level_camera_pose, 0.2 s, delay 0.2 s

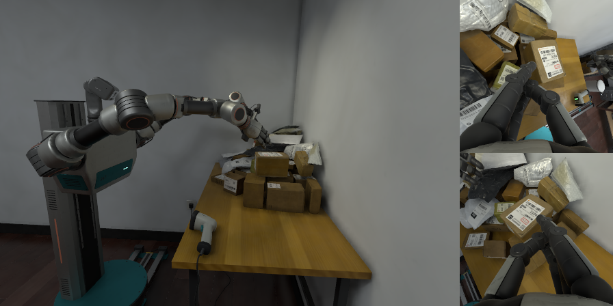R 150 160 1012, 58 55 60, 73 -4 -68, 0, tips 0 19 139, 23 9 155, 0 30 158, -23 9 155. L 153 141 1256, 50 70 -50, -32 -39 -86, 0, tips 0 -23 137, 23 -9 155, 0 -33 157, -23 -9 155. Base. Camera 474, 1 21 98, 100 -2 0
R537540503558555560573496432000t500500500i500500500m500500500r500500500 L538535564550570450468461414000t500500500i500500500m500500500r500500500 B500500500

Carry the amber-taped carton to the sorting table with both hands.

R548546505568541561558521421000t500513489m500486498 L548543557555563445464458417000t500492493m500510499
